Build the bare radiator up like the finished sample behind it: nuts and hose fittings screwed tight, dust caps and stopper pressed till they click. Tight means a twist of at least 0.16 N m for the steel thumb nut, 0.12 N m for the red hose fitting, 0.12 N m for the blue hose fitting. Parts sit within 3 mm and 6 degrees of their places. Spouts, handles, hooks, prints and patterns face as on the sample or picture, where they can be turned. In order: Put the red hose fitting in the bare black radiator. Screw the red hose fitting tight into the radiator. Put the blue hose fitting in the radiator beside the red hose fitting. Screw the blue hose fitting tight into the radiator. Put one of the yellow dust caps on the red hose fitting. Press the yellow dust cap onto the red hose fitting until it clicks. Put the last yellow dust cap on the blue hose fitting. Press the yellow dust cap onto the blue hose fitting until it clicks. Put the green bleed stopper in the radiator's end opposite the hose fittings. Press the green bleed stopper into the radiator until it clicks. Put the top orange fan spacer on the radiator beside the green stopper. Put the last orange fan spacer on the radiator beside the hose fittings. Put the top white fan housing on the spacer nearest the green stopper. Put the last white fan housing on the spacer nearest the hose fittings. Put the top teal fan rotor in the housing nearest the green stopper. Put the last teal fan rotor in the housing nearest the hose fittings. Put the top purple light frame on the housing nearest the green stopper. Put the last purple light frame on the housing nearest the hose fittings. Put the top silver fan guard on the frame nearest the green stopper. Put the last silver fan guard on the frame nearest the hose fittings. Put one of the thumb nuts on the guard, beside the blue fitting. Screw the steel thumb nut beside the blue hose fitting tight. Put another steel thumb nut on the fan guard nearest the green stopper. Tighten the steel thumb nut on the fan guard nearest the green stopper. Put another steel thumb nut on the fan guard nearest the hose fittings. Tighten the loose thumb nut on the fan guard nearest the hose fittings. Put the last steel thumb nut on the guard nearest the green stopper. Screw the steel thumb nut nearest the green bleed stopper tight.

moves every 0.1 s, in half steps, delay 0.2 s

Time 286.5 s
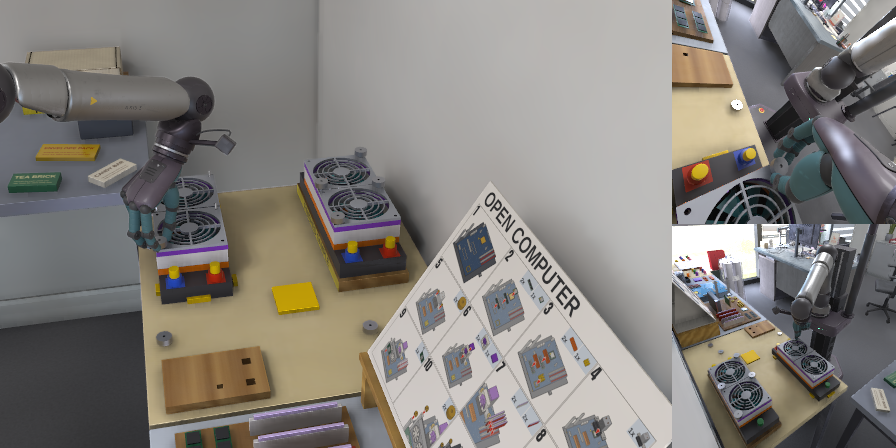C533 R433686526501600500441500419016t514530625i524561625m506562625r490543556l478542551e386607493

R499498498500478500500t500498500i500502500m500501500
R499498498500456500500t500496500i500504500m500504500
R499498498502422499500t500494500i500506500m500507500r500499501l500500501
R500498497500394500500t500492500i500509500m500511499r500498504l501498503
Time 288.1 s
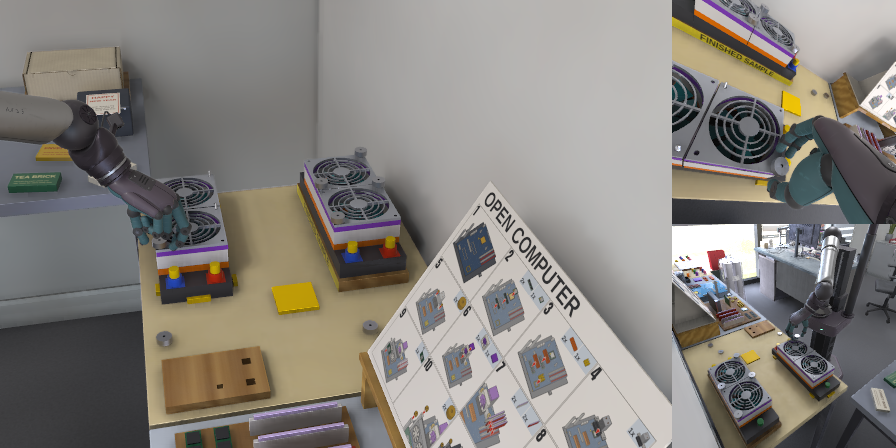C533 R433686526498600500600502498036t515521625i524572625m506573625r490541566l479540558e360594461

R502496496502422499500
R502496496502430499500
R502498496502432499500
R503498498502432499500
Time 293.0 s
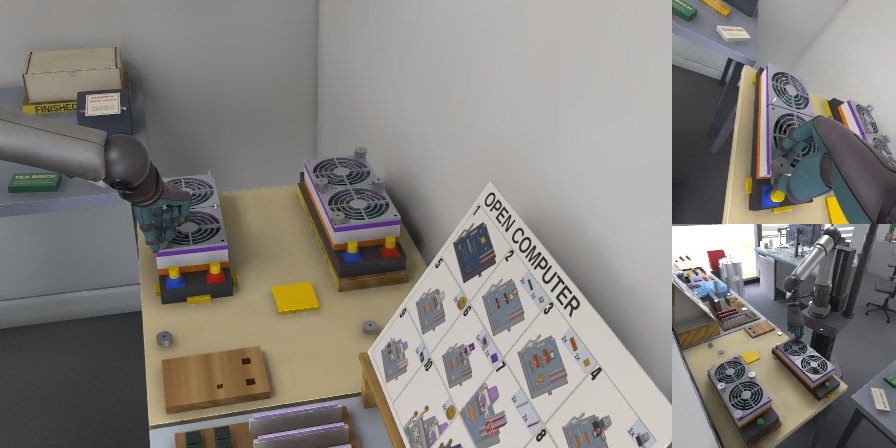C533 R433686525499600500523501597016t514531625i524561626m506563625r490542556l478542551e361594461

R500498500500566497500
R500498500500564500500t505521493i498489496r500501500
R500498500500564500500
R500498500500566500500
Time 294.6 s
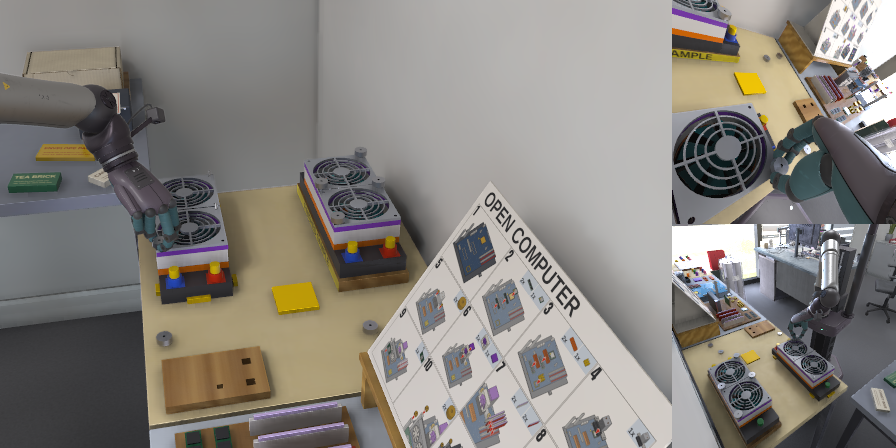C533 R433686526501600501570500428016t515531625i524561626m506563625r490543556l478542551e369596472

R499498498498638501500
R499498498500638503500
R499498498500628503500
R499498498500610503500
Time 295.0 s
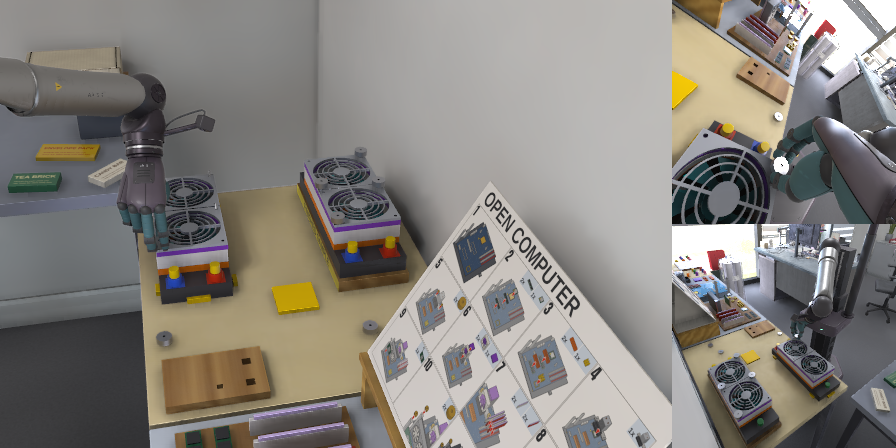C533 R433686526501600500500500400016t515531625i524561626m506563625r490543556l478542551e379602486

R499498498500578503500
R499498498500546503500
hold
hold
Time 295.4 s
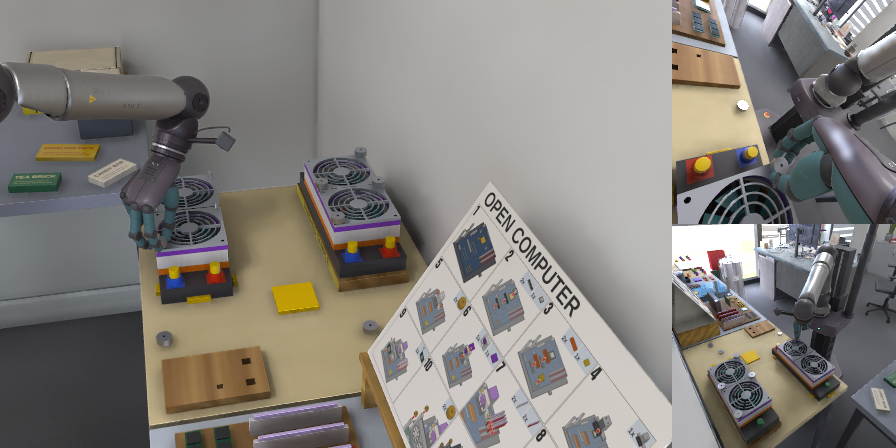C533 R433686526501600499445500416016t515531625i524561626m506563625r490543556l478542551e386607492

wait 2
R498498497t502511497i498494498m500495498
R498498497503496500500t499500500i500499500m500499500
R498498497503478500500t500498500i500502500m500502500
R498498497500456500500t500496500i500504500m500504500
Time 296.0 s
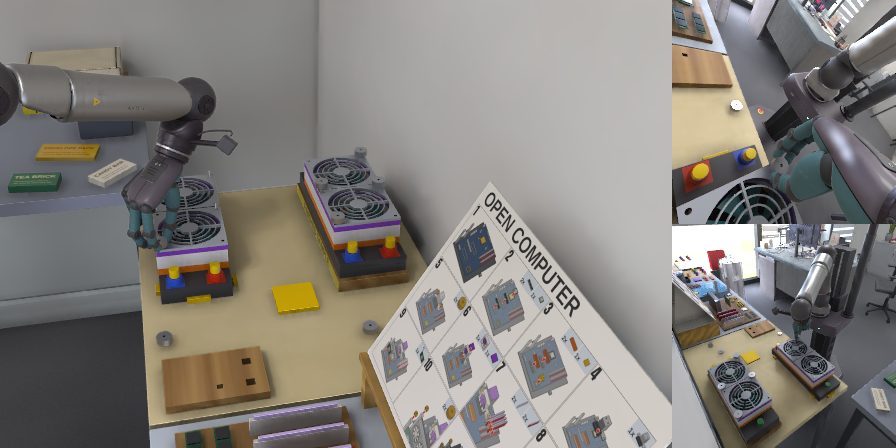C533 R433686526500600499441499419016t515531625i524561626m506563625r490543556l478542551e387607493

R499498498500424500500t501491499i500512499m500511499r500499502l500499501
R498498497500396500500t500490499m500509500r500498504l500500503
R500498497500376500500t500494500i500507500m500505501r500499503l500499504e455468456
R499498498500368500500t500499500i499501500r500499506
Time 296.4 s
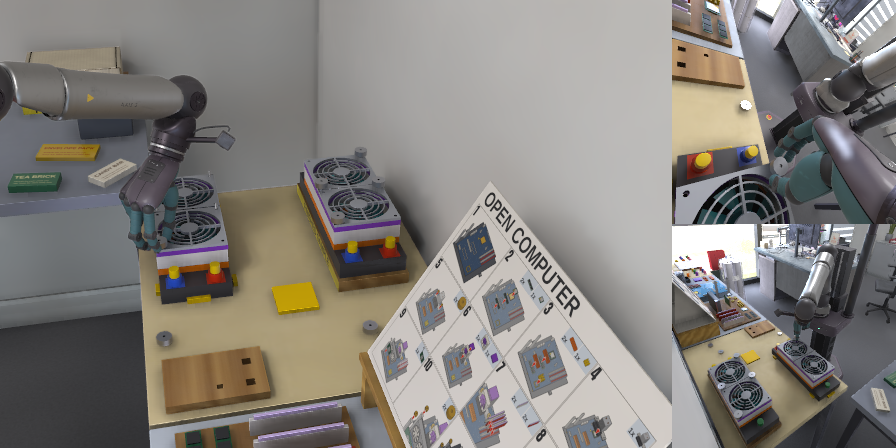C533 R433686526500600500459500409026t515526625i524566626m506568625r490543556l478542552e385606492

R499498498499366498500m500499500l501497504
R499498498499366498500r500499505l501498503
R499498498499366498500r500500502l501499503
R499498498500366500500r500500502
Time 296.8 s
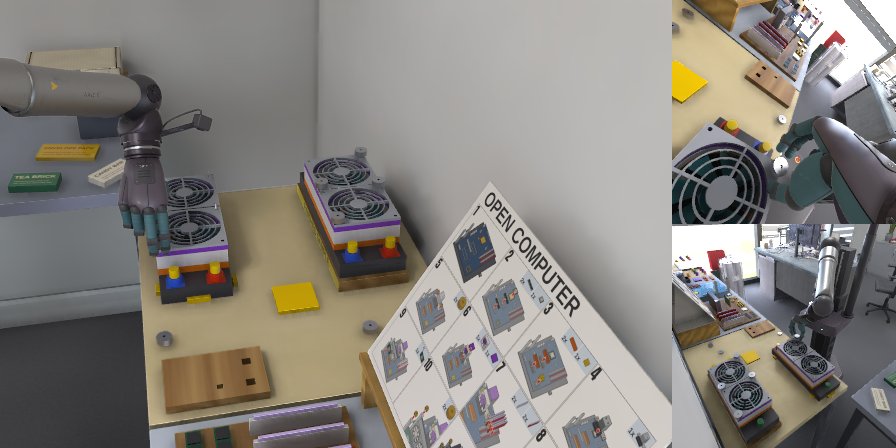C533 R433686526499600500528500404037t515521624i524573625m506573626r490541563l478540556e377600484

R498498497500364500500
R498498497502366499500l500500501
R498498497502374499500
R498498497502382499500
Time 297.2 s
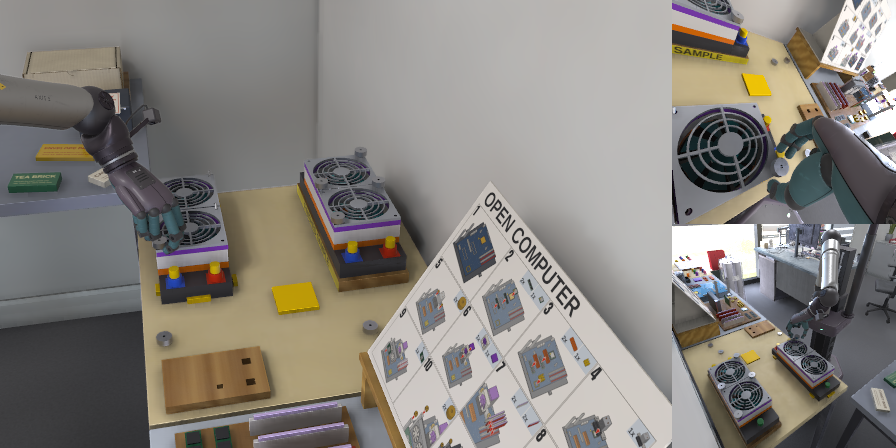C533 R433686526499600500587500450037t515521624i523572625m506572625r490540566l479539559e366595469

R499498496502396499500
R500496497502412499500
R502496496502426499500
R503496498502432499500
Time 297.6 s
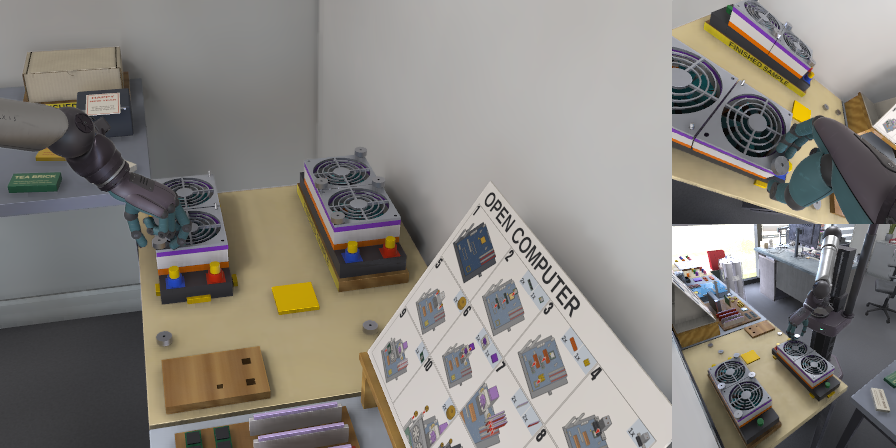C533 R432686526499600499599501517037t515521624i523572625m506572625r490540566l478539560e356594457

R502498496502434499500
R503498498502434499500
R503498498502434499500
R502498499502434499500
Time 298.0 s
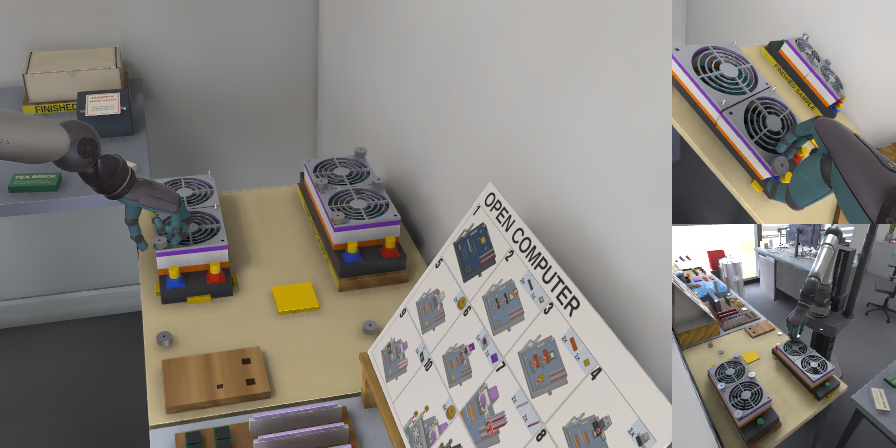C533 R432686525499600499584501555037t515521624i523572625m506572625r490540566l478539560e353594455

R500498500502430499500
R500498500502420499500
R500498500502412499500
R500498500503398500500
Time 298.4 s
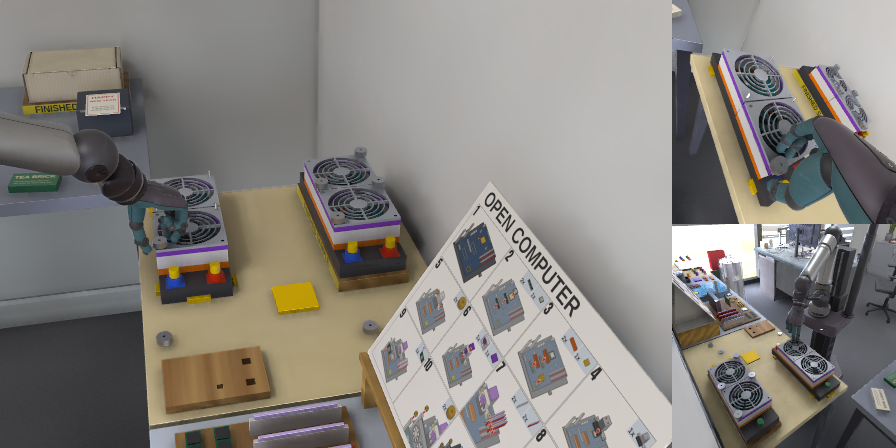C533 R433686525500600499558501582037t515521624i523572625m506572625r490540566l478539560e355594456

R500498500503386500500
R502498499503384500500
R502498499503396500500
R500498497501422502500
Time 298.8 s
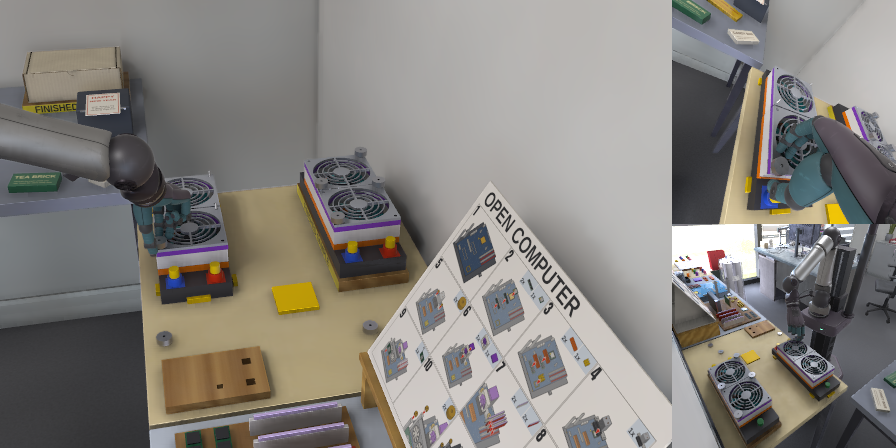C533 R433686525500600499508501600037t515521624i523572625m506572625r490540566l478539560e364595463

hold
R498500497500480500500
hold
hold
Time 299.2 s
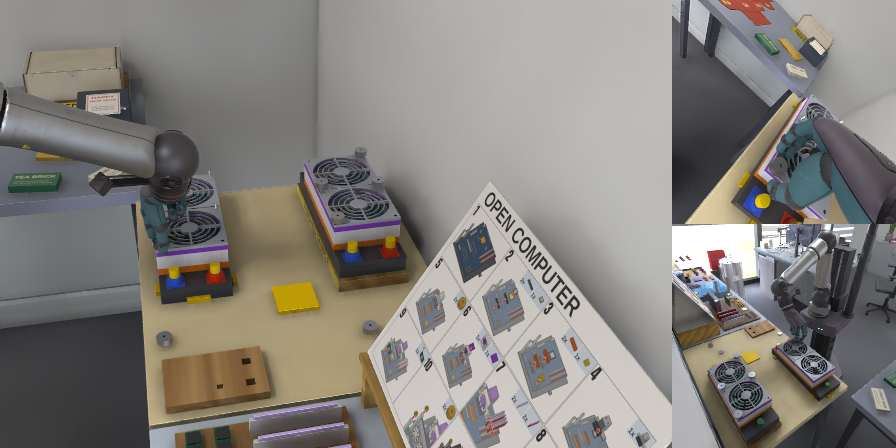C533 R433686526500600500460500592037t515521624i523572625m506572625r490540566l478539560e375597471

hold
Rt500506500i500495500m500494500
Rt500512500i500489500m500488500
Ri500489500m500488500
Rt500510500i500490500m500495500
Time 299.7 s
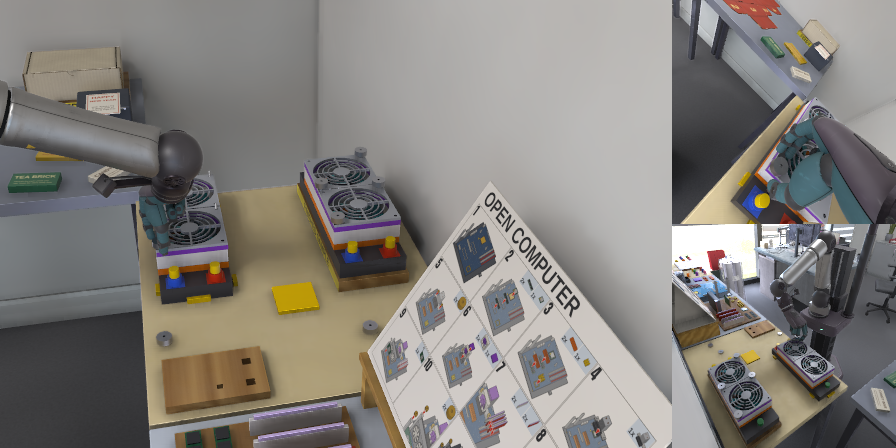C533 R433686526500600500457500590034t515522624i523571625m506571625r490540566l478539560e375597471

R499498498t500500499i501500500
Rt501511496i499496498m500494497r500500499l501500499
Rt502523492i498490496m500488495r500500497l501500497
Rt504531488i497485495m499485493
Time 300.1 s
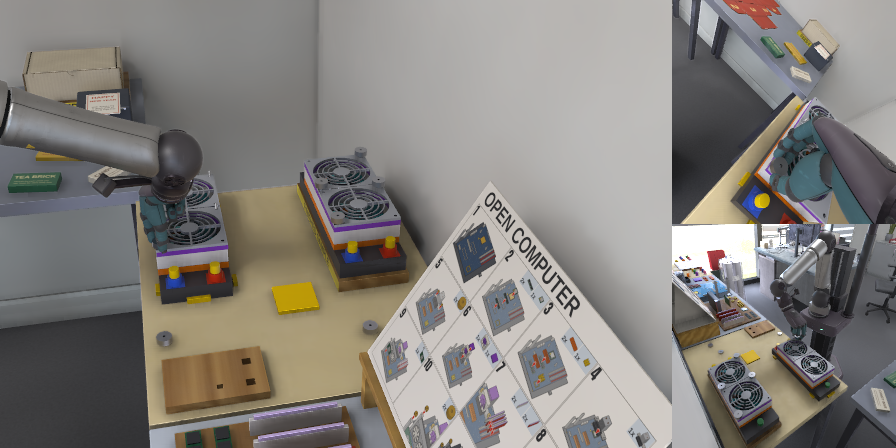C533 R433686526500600500458500591018t515529625i524562626m506563626r490540566l478539560e375597471

R499498498500504500500r500500497l501500497
R499498498500524500500t504530488i498485495m499485494r500500497l501501497
R499498498500550500500m500486493
R499498498500584500500r500500497l500500498
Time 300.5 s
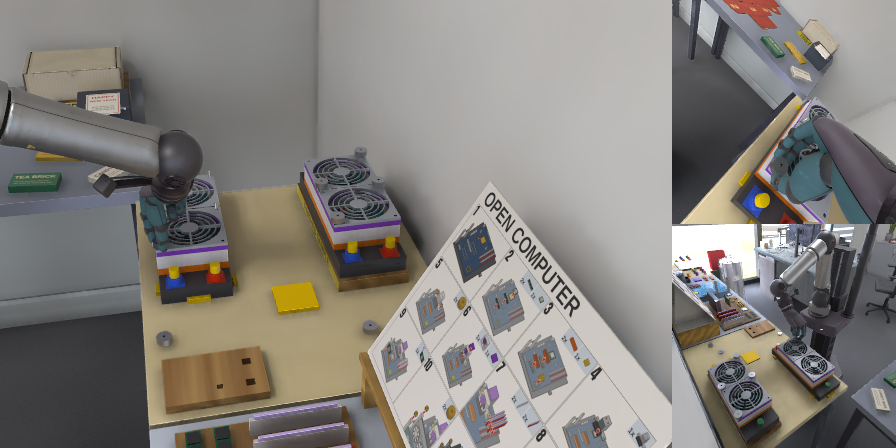C533 R433686526500600500458500591015t514531624i523562625m505561625r490540563l479539557e375597471

R498498497500610500500r500501497l500500498
R498498497499616498500
R498498497499608498500
R499498498500598497500t506530487r500501498l500501499
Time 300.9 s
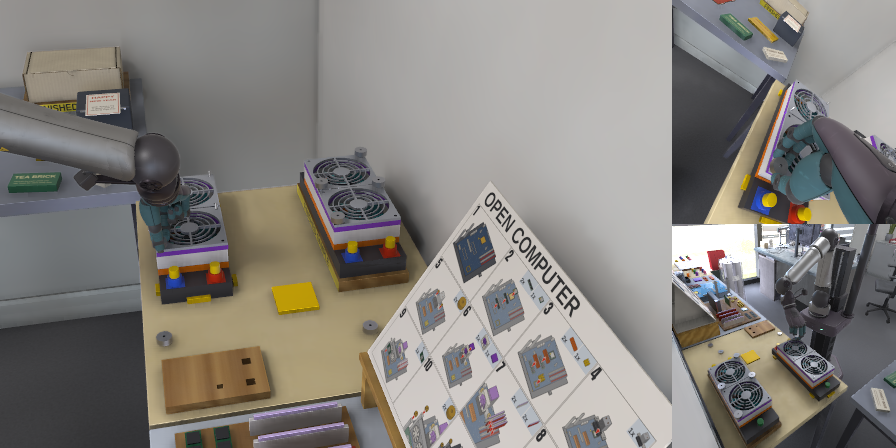C533 R433686526499600499495500600015t514531624i524561625m506561625r490540559l479539554e367595466

R499498498502586499500
R499498498502578499500
R499498498502570499500t508529488m499484493r499501499l500501499
R499498498500566497500
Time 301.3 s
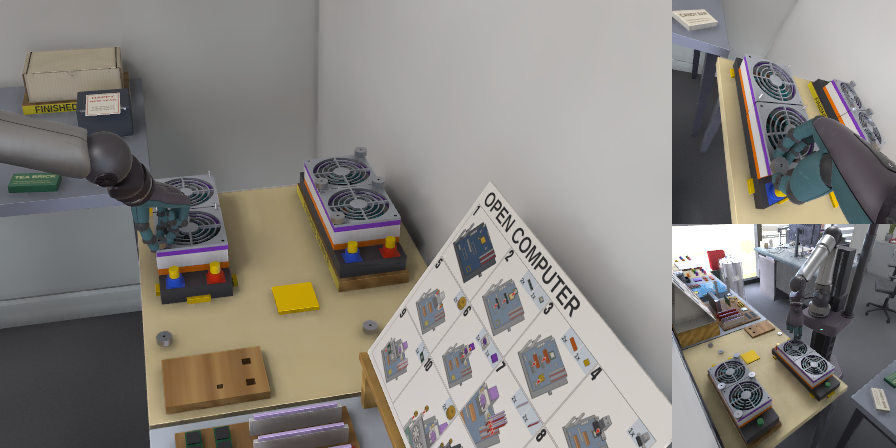C533 R433686525499600499551501586015t513531624i525561625m506562625r490542557l479540552e356594457

R499498498499566498500
R500498500499568498500i496484494r500501499
R500498500500570500500
R500498500499572498500
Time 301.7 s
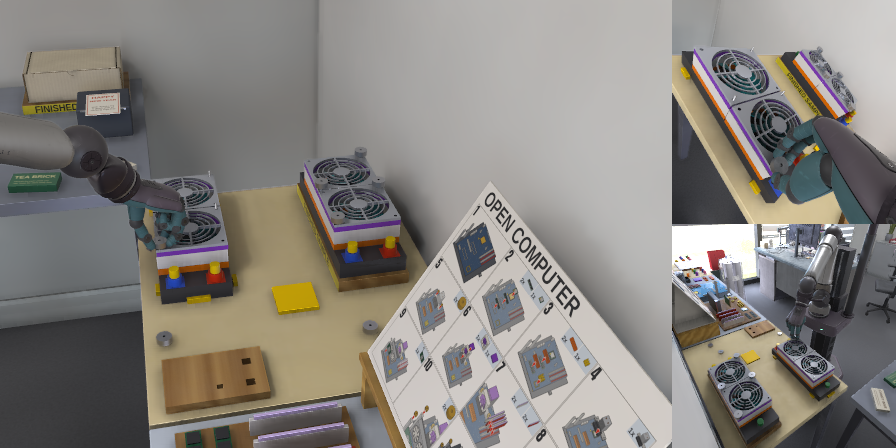C533 R433686525499600500580501561015t514531624i525562625m505561625r490542556l478541551e354594454

R500498497499584498500
R500498497499600498500
R500498497499616498500
R502498499499628498500
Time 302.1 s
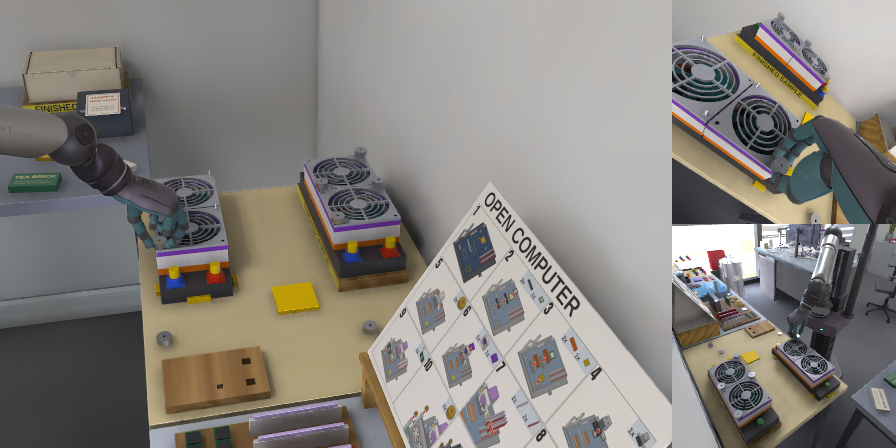C533 R433686526499600500597501524015t514531624i523562625m504561625r490543556l478541551e355594456

R500496497497620500500
R500496497497584500500
hold
hold
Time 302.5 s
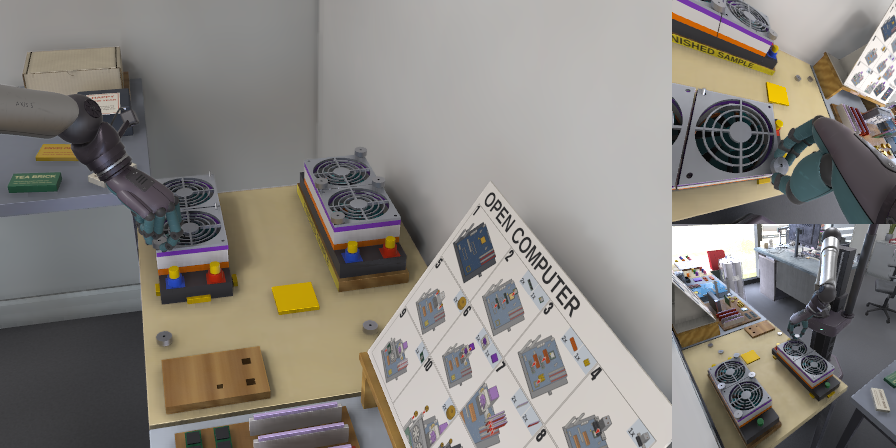C533 R433686526499600501591501460015t513531624i523561625m504561626r490543556l478541551e365595466

Ri498487495m501483492
R496498495500502500500
hold
hold
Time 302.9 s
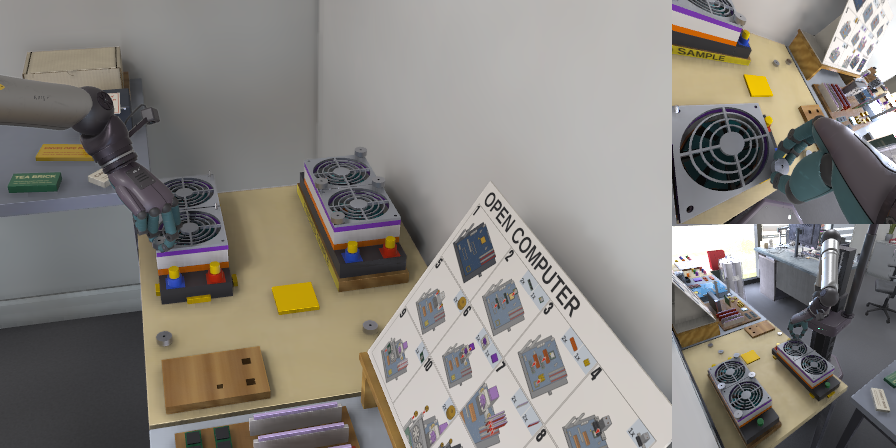C533 R433686526500600500582500443015t515531624i523560625m505562626r490543556l478541551e368596470

R496498495500544500500
R498498494500578500500
R498498497498578501500
hold
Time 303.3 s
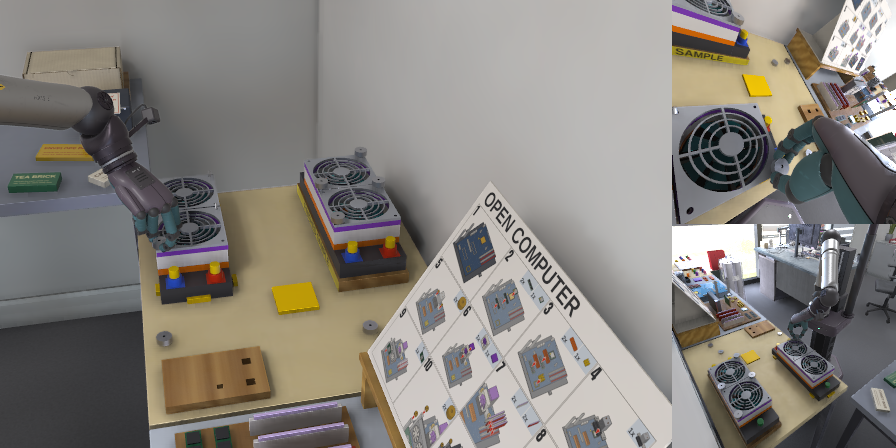C533 R433686526500600500580500439015t515531624i523560625m507563626r490543556l478541551e368596471

R496498495
Rt511529488m499481490
hold
hold
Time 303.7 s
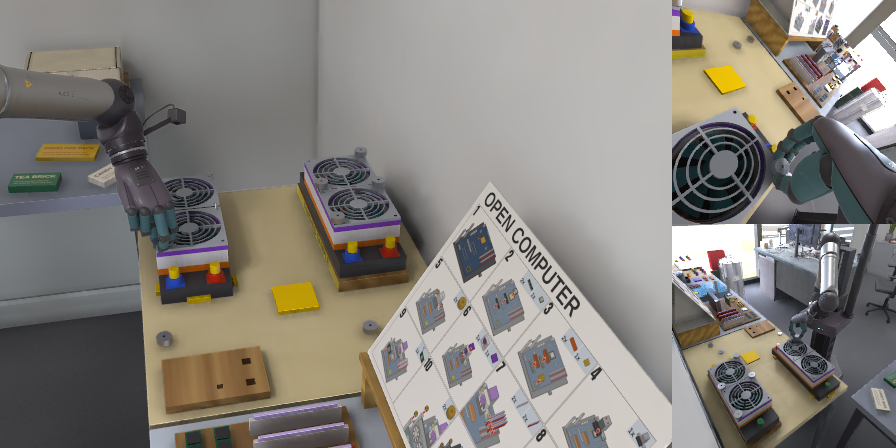C533 R433686526500600500556500417014t511532624i524559625m507563626r490543556l478541551e373598478

Rt506515496i498494498m498490496
Rt499500500i500499500m499500500
Rt499498500i500502500m499502500
Rt500496500i500504500m500504500
Rt502491500i499510500m500509500r500499502l500499501
Rt503491500i500511499m499509499r500497503l501497503
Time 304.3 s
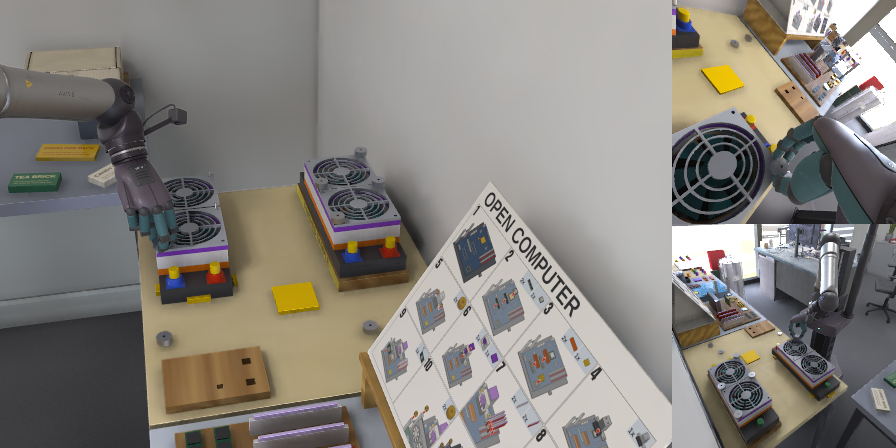C533 R433686526500600500555500416019t511529624i525562626m507565626r490543556l478541551e374598478

Rt503494500i499509500m499505499r500499505l501498505
Rt502498500i499503500r500499503
Rt501500500r500500502l500500503
Ri500499500m500499500r500500502
